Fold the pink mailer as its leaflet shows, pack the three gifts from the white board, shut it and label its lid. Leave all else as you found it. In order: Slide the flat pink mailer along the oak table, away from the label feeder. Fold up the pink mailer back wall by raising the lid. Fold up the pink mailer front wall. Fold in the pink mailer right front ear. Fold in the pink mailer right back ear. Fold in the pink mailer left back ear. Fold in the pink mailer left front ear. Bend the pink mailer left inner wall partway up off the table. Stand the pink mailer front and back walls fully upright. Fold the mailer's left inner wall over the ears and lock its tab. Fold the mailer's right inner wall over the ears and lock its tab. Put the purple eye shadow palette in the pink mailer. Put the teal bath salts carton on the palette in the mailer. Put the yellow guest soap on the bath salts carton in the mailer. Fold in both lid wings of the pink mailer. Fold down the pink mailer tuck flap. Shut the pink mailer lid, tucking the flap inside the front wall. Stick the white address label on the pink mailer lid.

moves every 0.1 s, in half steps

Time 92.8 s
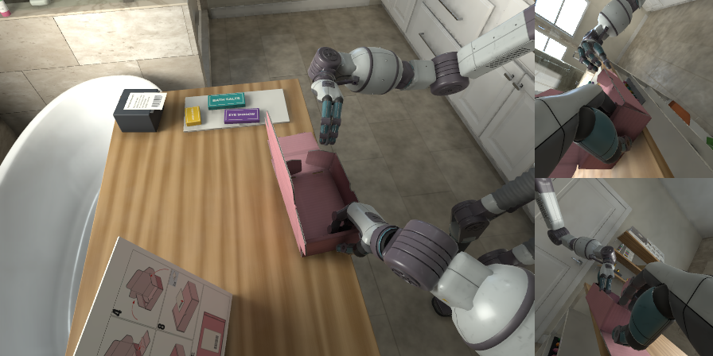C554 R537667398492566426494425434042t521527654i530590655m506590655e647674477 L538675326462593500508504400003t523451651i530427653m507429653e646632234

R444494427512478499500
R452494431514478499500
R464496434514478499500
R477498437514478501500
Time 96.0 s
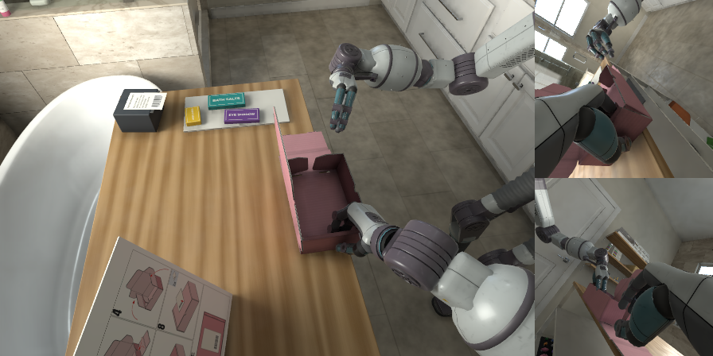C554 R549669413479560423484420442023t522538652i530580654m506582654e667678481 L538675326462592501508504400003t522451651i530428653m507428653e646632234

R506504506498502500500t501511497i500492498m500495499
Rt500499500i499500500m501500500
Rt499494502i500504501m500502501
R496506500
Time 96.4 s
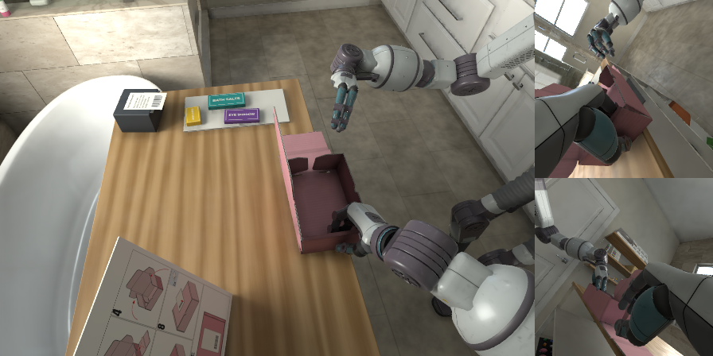C554 R549669413478560423484420442023t522537653i529580654m506581654e669679481 L538675326462593501508504400003t522451651i530428653m507428653e646632234

R488528505500498500500
R479552509500496500500
R478570507500496498500
R478568501
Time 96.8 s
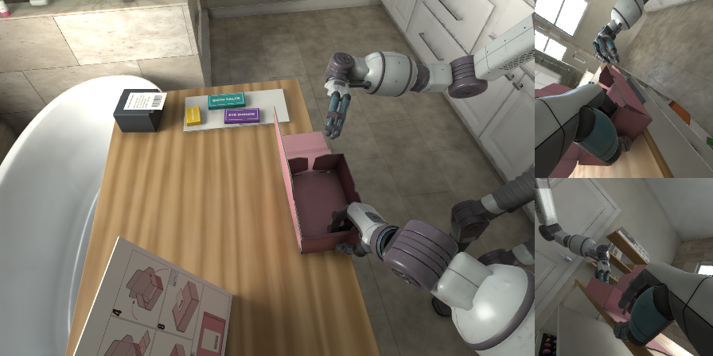C554 R546679414480560422485420442027t521534653i530581655m506582655e666679479 L538675326462593501508504400003t522451651i530428653m507428653e646632234

R462550494500498500500
R444518491502498500500
R447472489508496498500
R463434488514492497500
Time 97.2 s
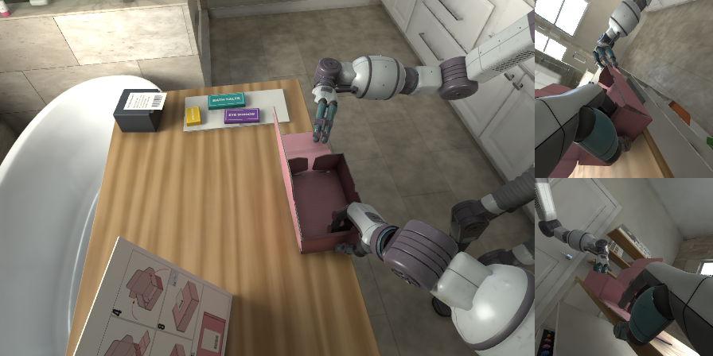C554 R537680413483562423486421440027t521534654i530581655m506582655e657678476 L538675326462593501508504400003t522451651i530428653m507428653e646632234

R463414480516488497500
R454416469516482497500
R448426455518480497500
R451430445518480497500t500501499
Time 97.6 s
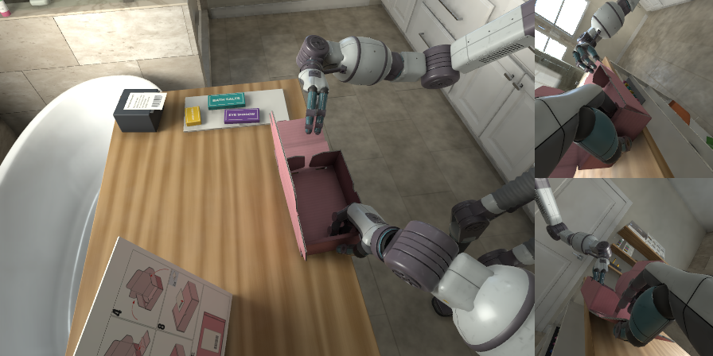C554 R529664406493571430493430429028t521533654i530581655m506582655e639669480 L538675326462593500508504400003t523452651i530428653m507430653e647632234

R474432434518480499500
R494436426518482499500t500502499
R509448416520488499500e448470491
R511460408520496499500t500503500e459478488
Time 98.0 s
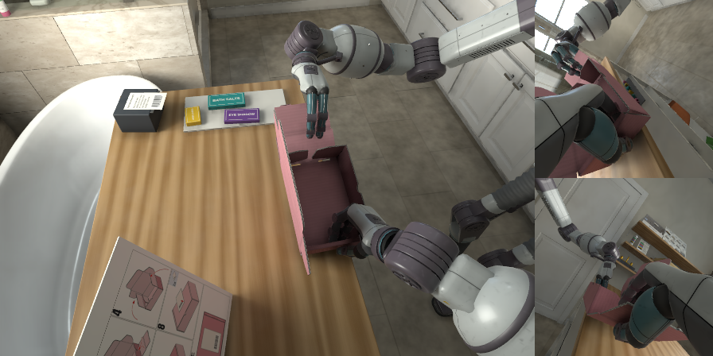C554 R528652391501580440500440420028t521533653i530581655m506582655e624661478 L538675325462593500508504400003t524454652i530429652m507432652e647632234

R511476404518500501500 Lt500474489i500511496m500503498
R511488414514500501500
R501500482502500500500t501504500 Lt500474490m500503499
R491506558488500499500 Lt500473489
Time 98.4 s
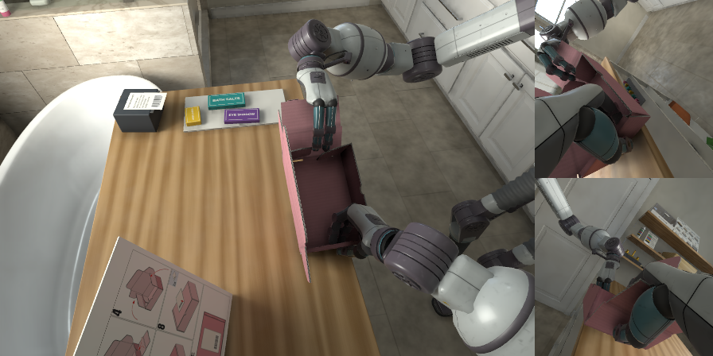C554 R529650382500585447501447415030t521531654i530581655m506582655e618659475 L538675325462593501508504400004t524455652i530429652m507432652e647632234

R484510605478500499500t502508499
R481498617478502501500t501505499
R482494613482506501500
R484494605486510499500t500502499
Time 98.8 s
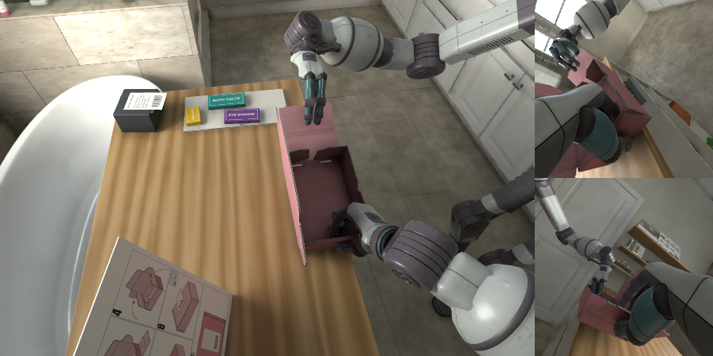C554 R526649404498576435499435424024t522537653i530581655m506582655e624660481 L538675326462593501508504400003t523453651i530428653m506430653e646632234

R490500570490508499500
R494502530t500499500
R496502502500500500500t499498500
Rt499497501
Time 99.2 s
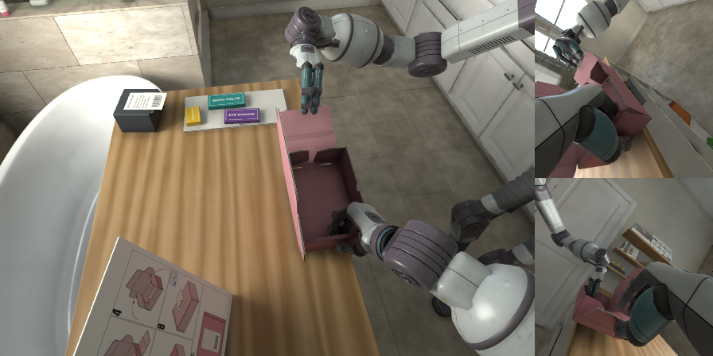C554 R525649410497574433497433426025t522536653i530581655m506582655e627660484 L538675326462593501508504400003t522452651i530427653m506429653e646633234

R498502500
R500514498 Lt500488496i500507498m500504499
R502530492498502500500 Lt500501500i500501500m500501500
R503544486496504500500 L498512496i500499500m500499500
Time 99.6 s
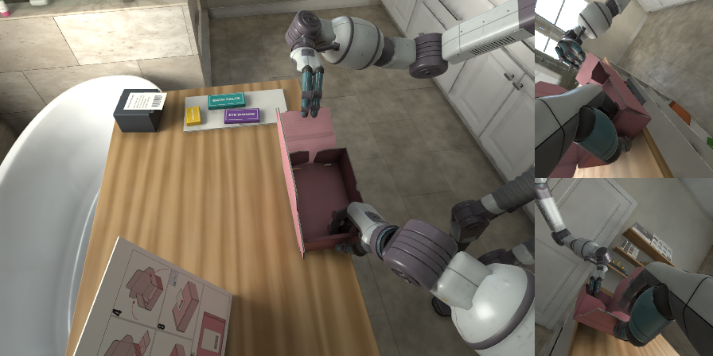C554 R526652409496574433496432426027t521534654i530581655m506582655e628661483 L538675327462593501508504400005t522453652i530426653m506428654e646632234

R503548484496504500500 L498506496t500501500
R503546484496504500500 L498496498i500499500m500499500
R505548486496504500500 L500488500t500501500i500499500m500499500
R505538490 L502490500t500504500i500495500m500495500
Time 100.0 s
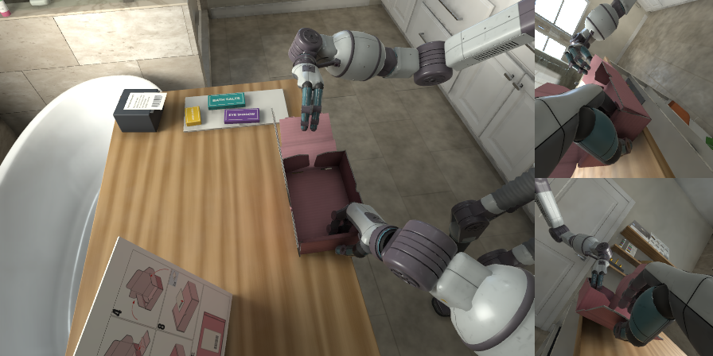C554 R526662406495572430494430429027t521534654i530581655m506582655e632666480 L537675326463593500508503400010t522456652i530424653m506426654e646632234

R504520494 L500494500t500509501i500491501m500492500
Rt500501499 L508480500t500510501i500490501m500491500
L520450499t499510500i500491501m500495500
L532422500t499507500i500494500m500499500
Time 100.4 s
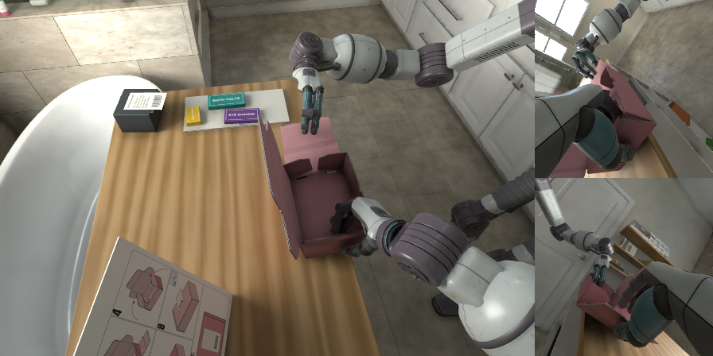C554 R526663405495572430494430429027t521535653i530581655m506582655e633667479 L540668326462593500508503400033t522468653i530412654m506417654e646630233

L538410500t500499500i500498500m500499500e506460472
L525428511502494496500t501485498i500508499m500502500
Rt500499501 L501460526506480492500t502474494i500516497m500505498
L480488541509472488500t503467490i500522495m500509497
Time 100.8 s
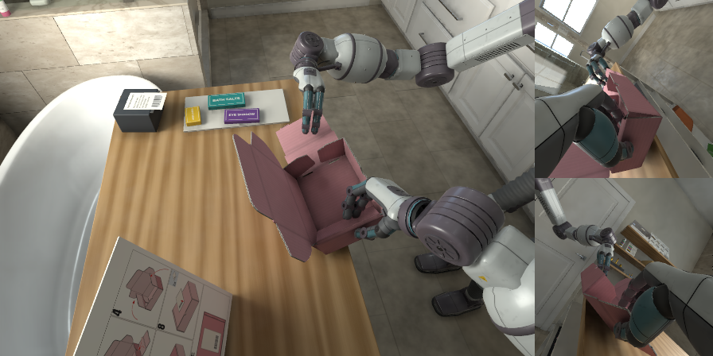C554 R527663405494572431494430429027t521534653i530581655m506582655e633667479 L543656329465594500517506402020t522458652i530415654m506421653e646625230

L471494546509468488500t502474491
Rt500501500 L471494546509468488500i499519495m500505499
L475498545509466488500i499520494m500505499
L476502543509468490500t505478492
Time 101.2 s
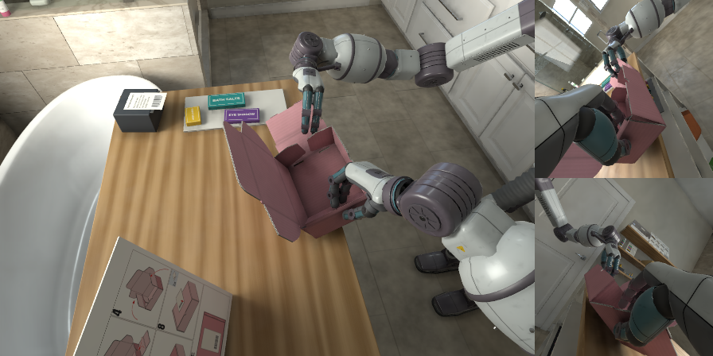C554 R527663405495572431494430429028t521533654i530581655m506582655e633667479 L538655338474597499539509408014t520456651i530419654m506424652e639629237

Rt501502499 L474512541507468490500t505477492m500506498
L476524533507468490500m500507498
L479536523507466490500t506475491
Ri500501500 L481544513509466490500
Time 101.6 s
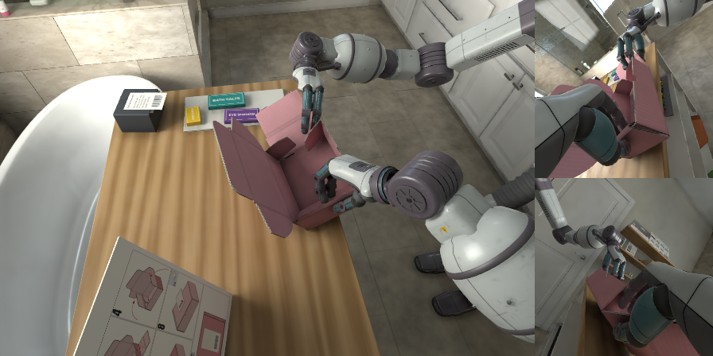C554 R527663406494572431494430429028t521532653i530580654m506582655e633667479 L534658344481598499559511420014t518458652i530425652m506424652e634634243

L484558503509466488500t509472490i499511497
Rt501504500 L482576499507472488500t507471489i499510497m500507498
R496504498 L478596499503480490500
L480600497500488492500
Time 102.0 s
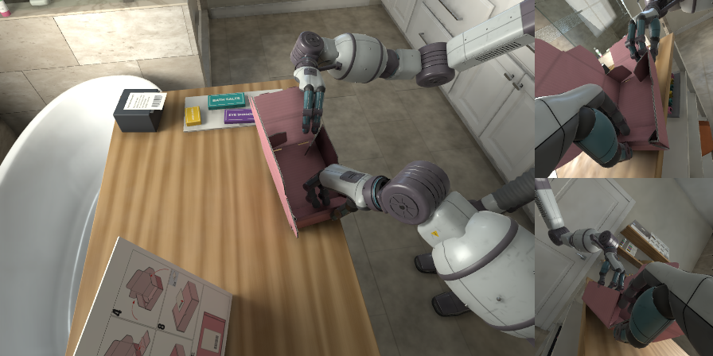C554 R527663406494572431494430428031t520531654i530581654m506582655e633667479 L531666345483598502571514431020t517467654i529432650m506420651e636640247

Rt503507499i500501500 L488590493e507520512
L488598491
Rt504507499 L488608491t508465489i500502500
R484512497t504507499 L486512497500500498500t508469491i500500501m501508502
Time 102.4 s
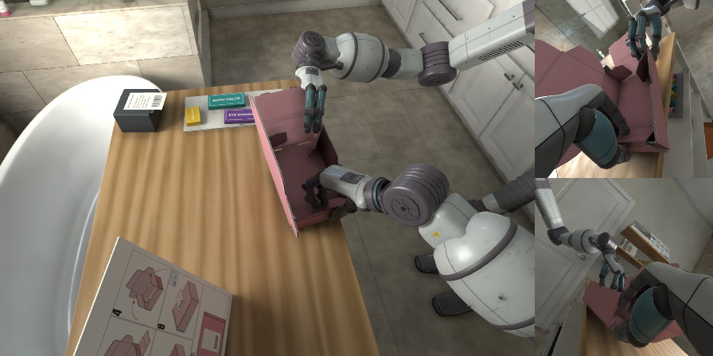C554 R528663406494572431494430429029t520532654i529582654m506582655e634667479 L531668346480598503571517431021t513466653i529430650m506419648e637641248

Rt504508499 Lt509474493i500498501m500506503
Ri501500501
Rt502508498
R506494498 Lt509475493i500501500m500510499
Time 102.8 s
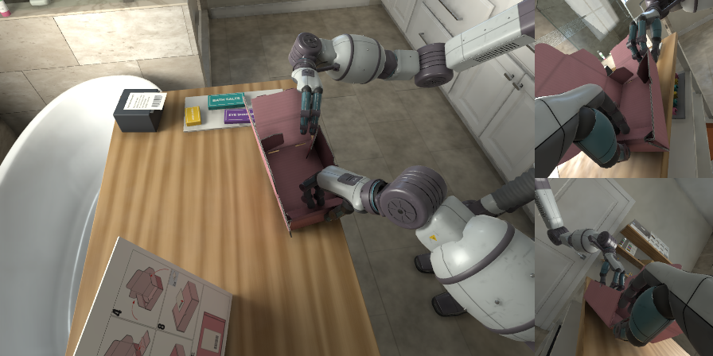C554 R526664406494572431494430428028t521534653i530583655m506582655e633667479 L529667345479598503570518431021t514464653i529428651m506417653e637641247

Rt503507498 Lt509474493
Lt510473492i500502499
R498504498 L498512498498498494500
R498504500i500499499 L499512488494504494500t510471491i500503499m500511498
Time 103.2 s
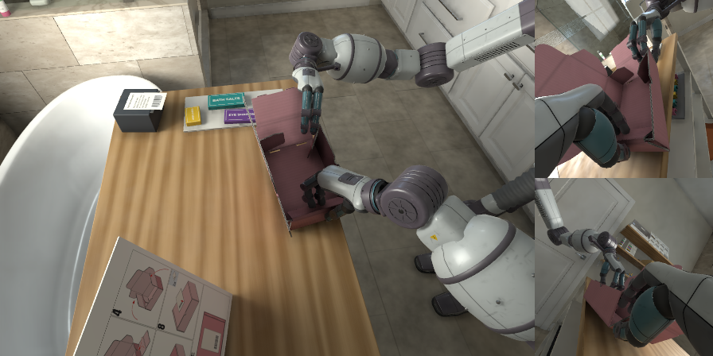C554 R526663406494572431494430429028t522534653i530583655m506582655e633667479 L529666345479598504570517430021t514464653i529429651m507417654e637641247

R498504504i500498499 L499514480490508493500
R496504506t501506499 L500514472488508493500t509470490i500505499m499512497
R494504506 L500516470488508493500
R494504506t499503500 L500514470488510493500t508470490i500507498m500513497
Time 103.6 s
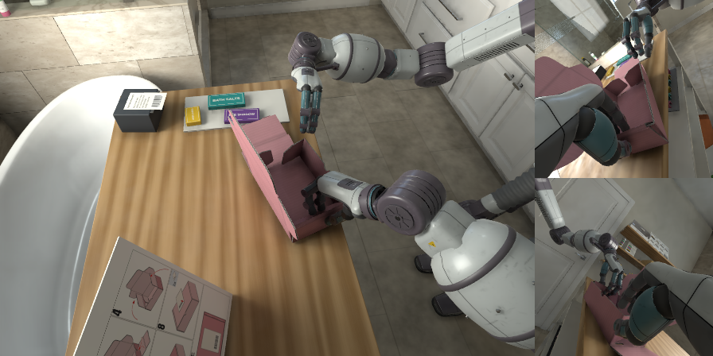C554 R525664407495572430494430429021t524540652i530581654m506582655e633667479 L529668341480598499564512424016t520458652i529424653m505419654e637638245

R496504506t498497501 L499508474490510493500t505473490i500513495
R496506508t498495501i500501500 L499508474490510495500t502474490i500516494m501512496
R493492518t499495501 L502508472490510495500
R490462541 L502508470488512497500e497476488
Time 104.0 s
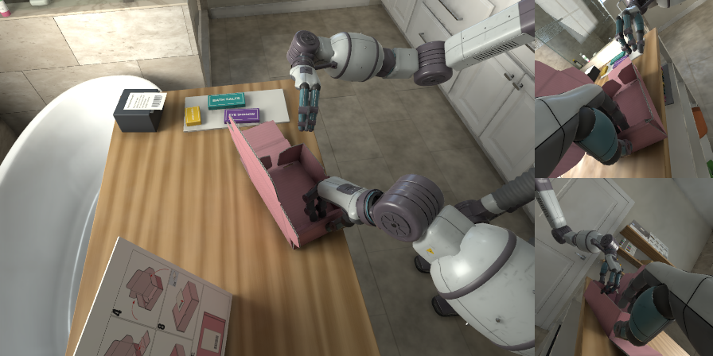C554 R524663410494572430494430429026t522536653i530582654m506582655e632666480 L529668336481598495559507419015t521458652i530424653m506420654e636635243

R487430551 L502508470488512497500
R490410528502502500500 L502508472488512497500t500474490
R495416486506504498500 L503510476490510497500
R497438444516512497500 L501508482494506498500
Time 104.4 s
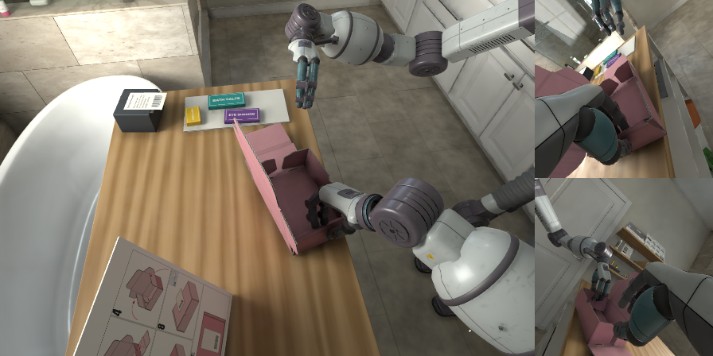C554 R523646413493574433492432427027t522535653i530582654m506582655e628660484 L530668332481598491552502415015t521458653i530424652m506421654e636631241

R499466418526518493500 L501508488
R501486408530522494500 Lt498474490
R501494408530524494500
R499498406530524494500
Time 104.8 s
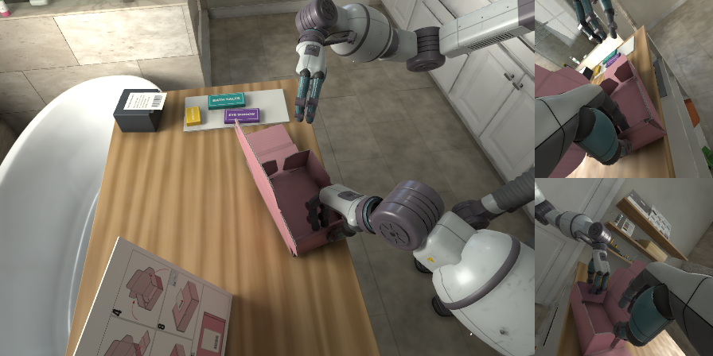C554 R522644396488587452477450416027t522535653i530582654m506582655e624657485 L530668331481598491552502415014t521458653i530424652m506421654e636630240

R499500406530524494500
R499506406530522496500
R501518408530522496500 Lt497474490m501509497
R501532410530524494500
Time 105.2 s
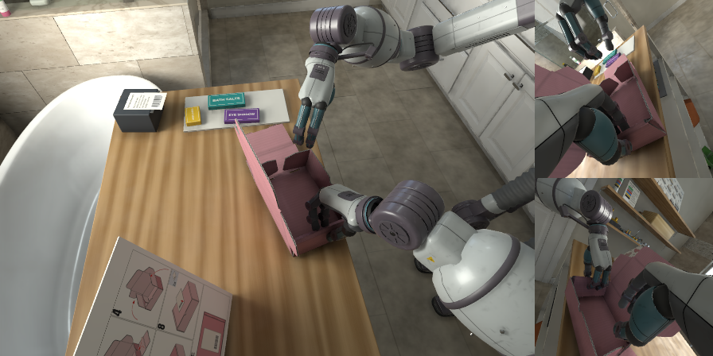C554 R522646379486595473462470412027t522535653i530582654m506582655e616653481 L530668331481598491552502415014t520458653i530425652m506421654e636630240

R501542416530524494500
R501548418530524494500 Lt496475490
R502542432528520496500
R500526460
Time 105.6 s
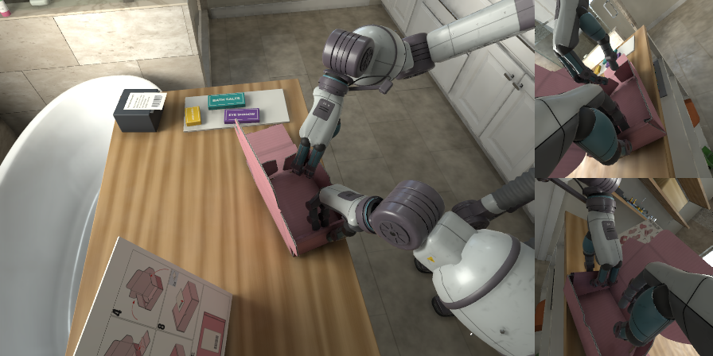C554 R523654365488599495448489415027t522535653i530582654m506582655e608652469 L530668331481598491552502415014t520458652i530425652m506421654e636631240

hold
hold
R500502502 Lt495475490
L500508498
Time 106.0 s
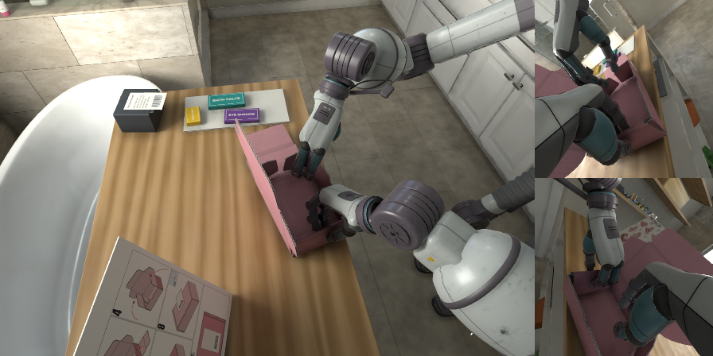C554 R523655365487599495448489415027t522535653i530582654m506582655e607652468 L530668331481598491553502415014t519458652i529425652m506421654e636630240

hold
R492504500500496500500t500503500i500498500m500497500
R472510502500488500500t500506500i500496500m500495500
R458520504500480500500i500496500m500495500 Lt494475490
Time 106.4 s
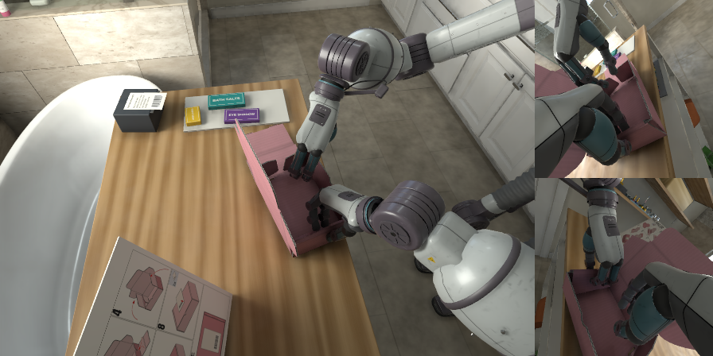C554 R520656365487599495453489412020t522538653i530579654m506578655e606651467 L530668331481598491553502415014t519458652i529425652m506421654e636631240

R458534502500474500500t499505500i500496500m500495500
R470548500500474500500t499505500i500496500m500495500
R482554499500474500500i500496500m500494500
R492558498500478500500t500505500i500495500m500494500
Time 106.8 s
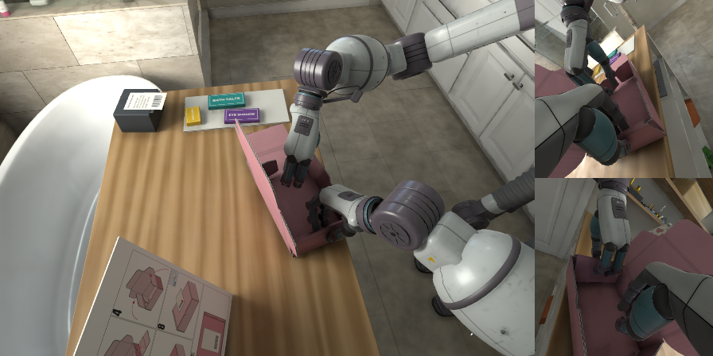C554 R515665365489599493470490405009t521544653i530575655m506572655e604650466 L530668331481598491553502415014t518458652i529425652m506421654e636631240

R496566496t500505500i500495500m500494500 Lt494476491
R496568496500496500500t500505500i500495500m500494500
R498554498t500505500i500495500m500495500
R498538500t500504500i500495500
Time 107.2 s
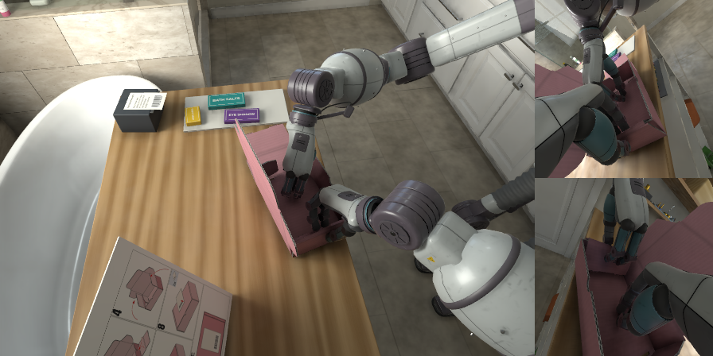C554 R514677364489599492473490404000t521549654i530569655m506565655e606653464 L530668331481598491553502415014t517458652i529425652m506421654e636631240

R498530500i500495500
R502526502500504500500t501506498i500496499m500497499
R512522505500512500500t501512496i499493497m500496498
R522520509500518500500t502516494i499490495m500495497
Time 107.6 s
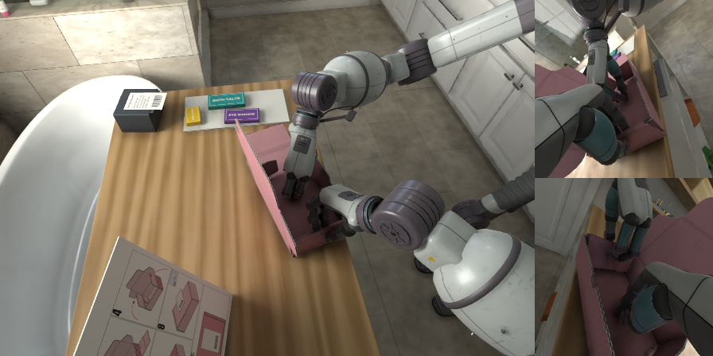C554 R515679365488599493468489406000t518555652i530566654m505564655e608654465 L530668331481598491553502415014t517458652i529425652m507421654e636630240

R528518510500520500500t505524490i499483493m501492496
R530516508500522498500t506526488i499481491m501490494
R532516508500522498500m501490495
R532516508500522498500t506524489i499482492m501491495
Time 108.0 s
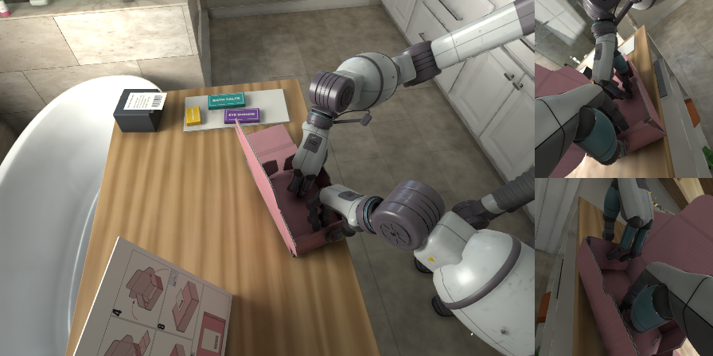C554 R521679367487599494455488411000t518557651i528566654m505564654e614658469 L530668331481598491553502415014t517457652i529425652m507421654e636631240

R530516508502520498500t507525489i500481492
R526516505502518498500
R516516503m501490495
Rt507523490i503481492m501491495
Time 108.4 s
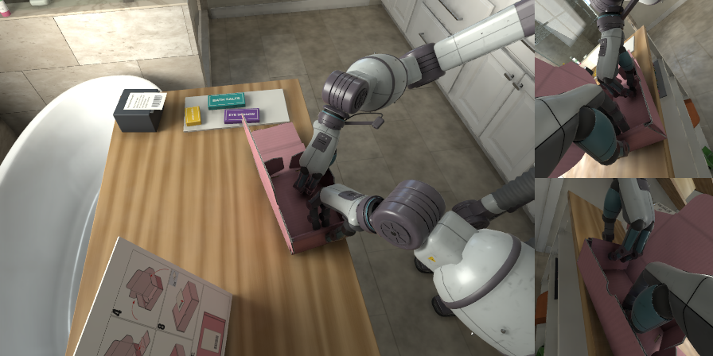C554 R525679367487599495447489416000t517557651i525567654m505564654e618661470 L530668331481598491552502415014t515458652i529426652m507420654e636631240

R502516502t507522491i504482493
Rt507520491i503483493m502492496
Rt505518492i499485493 Lt498480492i500512495m500509497
Ri498486494 L500508496498506498500t499491497i500505498m500504499
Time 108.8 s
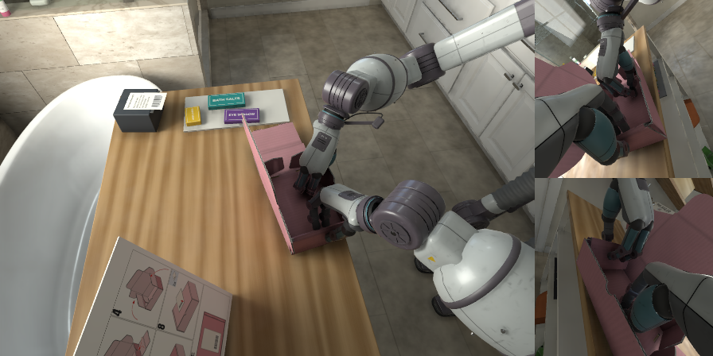C554 R524679368487599495446488416000t519557651i531565654m506564654e619661470 L530668331481598491552502415014t515458652i529426652m507420654e636631240

Rt505520491i498484493m501491496 L502508498500514496500t500501500i500499500m500499500
Rt505523489i498482492m501490495 L504508500502518496500
L506508502502520496500t500501500
Rt505522490i497483492m500491495 L506508502502520496500i500501500m500498500
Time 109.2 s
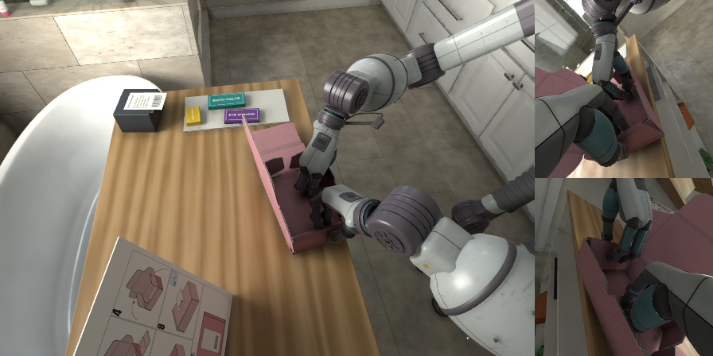C554 R525679367487599495446488416000t520557651i532565654m506564654e619661470 L531668332481598494542503409019t514461653i529423652m507419654e636630240

Rt505522490 L506506502502520496500t501501500i500499500m500497500
L504512504492514498500i500498500m500498500
R500516502502502500500 L504518506478510499500m501500500
L504520508470506500500m500502500
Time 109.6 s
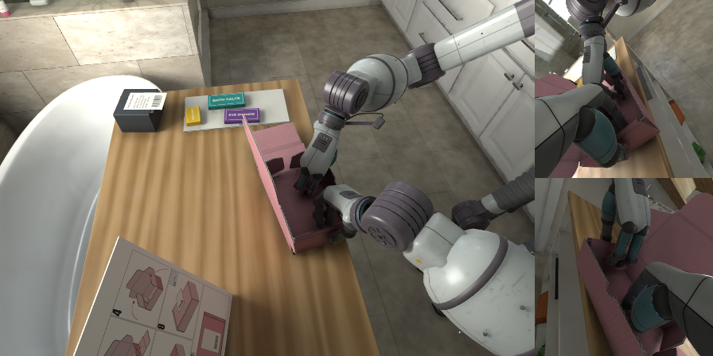C554 R525679367487599495446489416000t517557651i528566654m505564654e619661470 L532670332482598488533495406023t515463653i529420653m507418654e633629242

L504520506472504502500
L504530504481504511500t501499499i500502499
L506538502493504522500t507498500i501494502m499500500
L506534496499502520500t507498500m499503500
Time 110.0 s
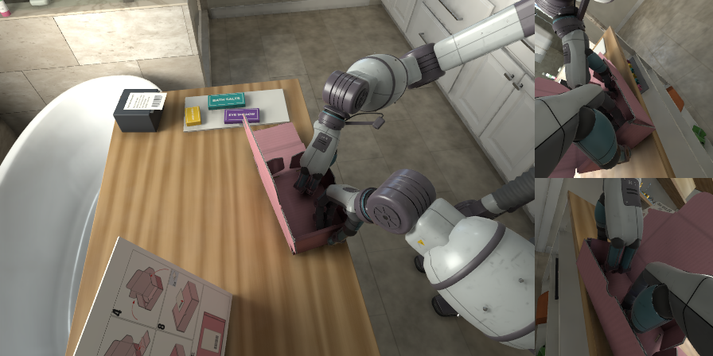C554 R525679367488599495446489416000t517557651i528566654m505564654e619661470 L533675333472594479533488406028t517465653i529416653m506418654e632629243

L505518490501502510500t506498500i501494502m499504500
L501506486504502504500t502491498i500504499m500503499
L501506484504500502500t502488497i500506499m500504498
L501506484508498502500t501492498i500505499m500504498
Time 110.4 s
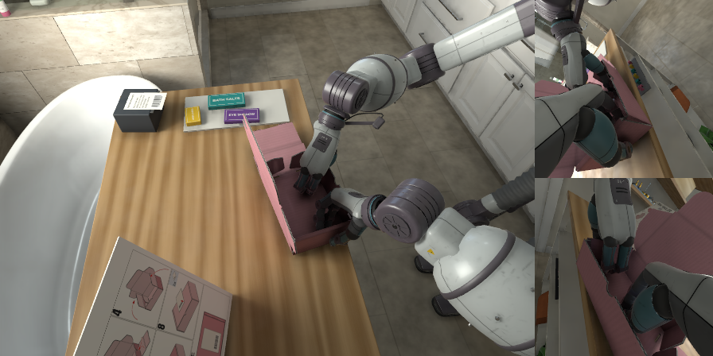C554 R525679367488599495446489416000t517557651i528566654m505564654e618661470 L533675332468593481532492406025t521460652i530412654m506416655e636631240

L501504486514498503500i500506499m500506498e525500481
L501504488518500505500t501495499i500508499m500507498
L501504488518500505500t502494499i500509498m501508498
L501504488518500507500
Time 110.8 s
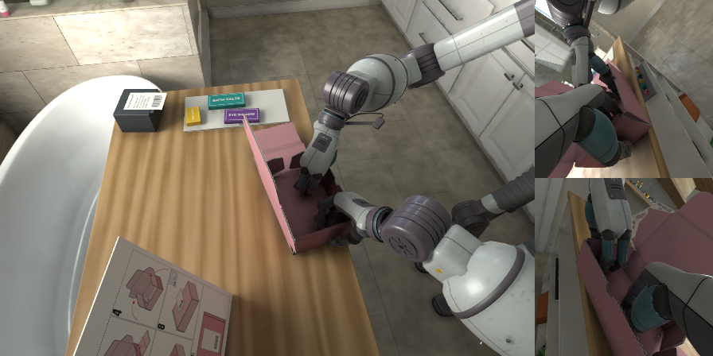C554 R525679367488599495446489416000t517557651i528566654m505564654e618661470 L534675332465594492532504405024t520458652i530412655m506415655e642632237

L501504490520498507500t502494499i499510498m501509497
L501504490520498507500t502493498i499510498m500510497
L501502490520498507500t502492498
L499502490514500505500i500510497m500511496
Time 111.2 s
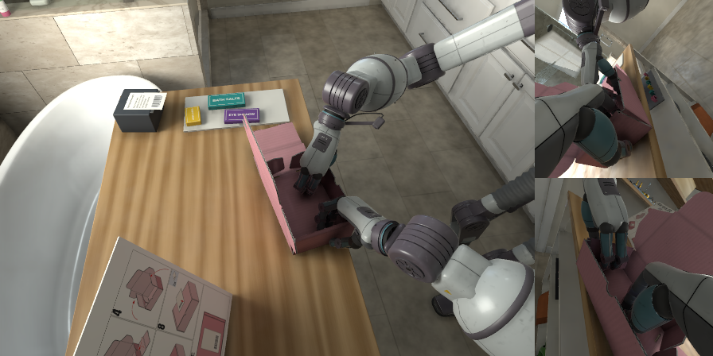C554 R525679367488599495446489416000t517557651i528566654m505564654e618661470 L534676331461592504533518407023t520458652i530414654m506415656e648634235

Lt503491498i500511498
Lt503490497i500511497
Lm500512496
R500516504 Lt503489497i500512497
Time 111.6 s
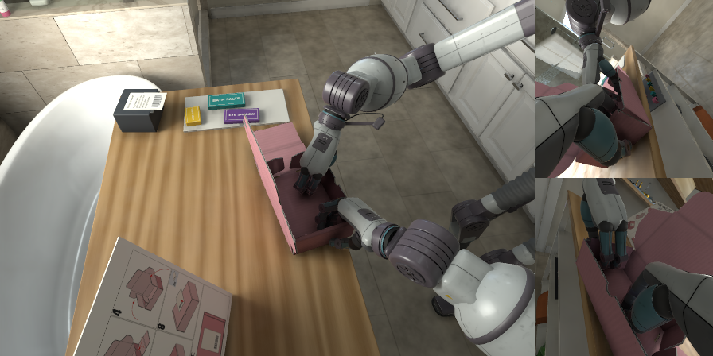C554 R525679367487599495446489416000t517557651i528566654m505564654e619661470 L534676331461592505532519407021t521457652i530415654m506416655e649634234

Lt503488496m500512495
hold
R498516504502496500500 Lt503487496i499513497m501512495
R498516504502482496500
R496516504502470494500 Lt503485495i499514496m500513495
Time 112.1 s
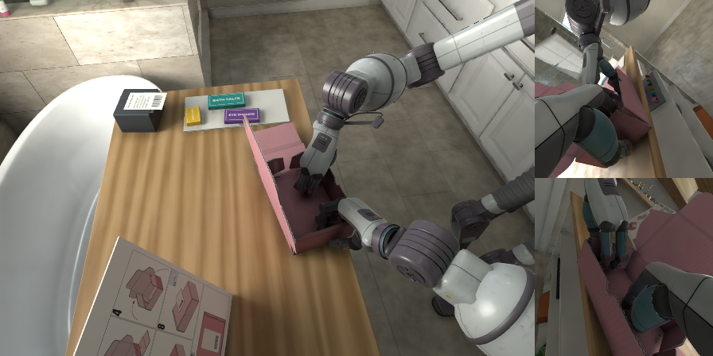C554 R525679367488599495450490414000t517557651i527566654m505564654e617660470 L534676331461592505532519407020t521457651i530415654m506416655e649634234

R496516504502462492500
R496516502502462492500 Lt503483495i500515496
R498516502502462492500t507523490
R498516502502462492500i502481492 Lt504482494i500516495m501514494
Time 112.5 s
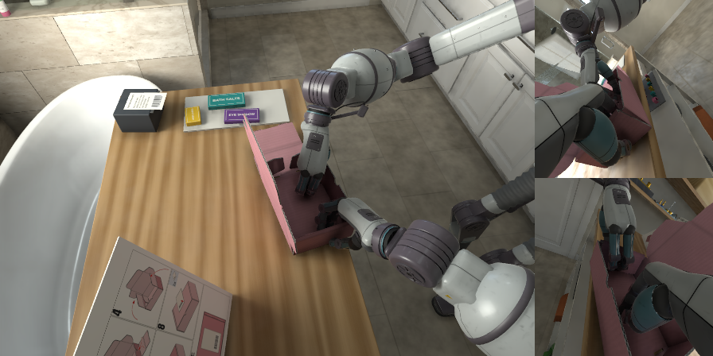C554 R524679367494600493473491404000t517557651i527567654m505564654e611655470 L534676331461592505532519407020t520456651i530416654m505416655e649634234

R498516502503462490500 L498500496498498500500
R498516500502466492500t506521491i500482493 L496500496496498498500t504480493i499517495m501515494
R500514500502480494500t505519492i497486494m502492496 L496502498496500498500
Rt505517492 L498502498496500500500
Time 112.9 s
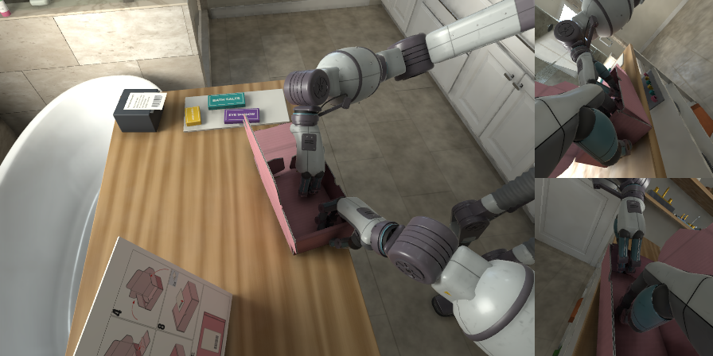C554 R524679367500600493494493400000t518558651i530565654m505564654e605651467 L534676331462592503533516407019t521456651i530416654m506417655e648634235

Rt506517493i499486494 L498502498494500500500
Rt506519491i499485493 L496502498494498498500
Rt506521490i498483492m500491495 L496504498494498498500
L498504498494500498500
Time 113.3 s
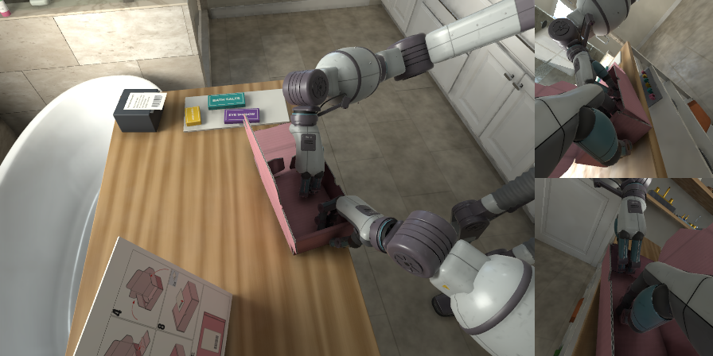C554 R524679367500600493494493400000t519558651i530565654m506564654e605651466 L534676331463593499533512406019t521457652i530417654m506418654e646633235

Rt506523489i499482492m501490495 L498504496494500498500
L496504496494500498500
Ri500482492 L496506498494498498500
L498506496494498498500
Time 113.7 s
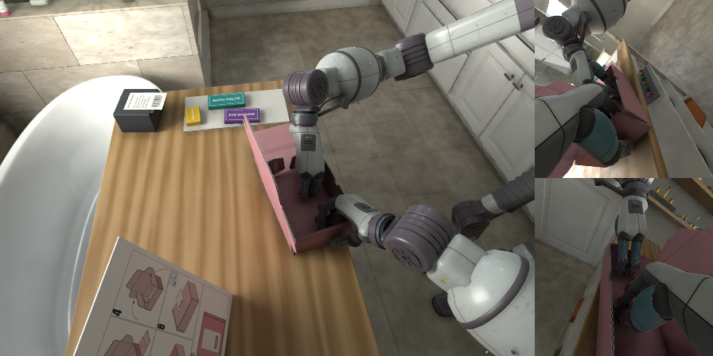C554 R524679367500600493494493400000t520558651i534562653m506564654e605651466 L534676331464593496533508406019t521457652i530417654m506418654e644633236

Ri495486493 L498506496
Ri496485493
Ri497484492
hold
